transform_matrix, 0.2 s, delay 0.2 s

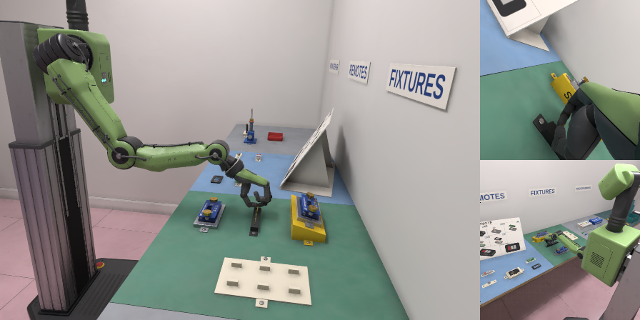R 685 -228 21, 18 -23 -95, 98 16 15, 0, tips 18 38 106, 19 52 108, 6 43 71, -10 40 64. Base. Camera 646 -1129 475, -3 95 -31, 100 4 4
matrix: -0.119 0.976 0.182 0.685 0.959 0.161 -0.234 -0.228 -0.258 0.147 -0.955 0.021; gripper: 0.000; thumb: 0.018 0.038 0.106; index: 0.019 0.052 0.108; middle: 0.006 0.043 0.071; ring: -0.010 0.040 0.064
base: 0.000 0.000 0.000

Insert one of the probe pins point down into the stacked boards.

matrix: -0.118 0.976 0.182 0.685 0.959 0.160 -0.236 -0.233 -0.259 0.146 -0.955 0.021; thumb: 0.017 0.038 0.105; index: 0.019 0.052 0.107; middle: 0.006 0.043 0.072; ring: -0.010 0.040 0.063
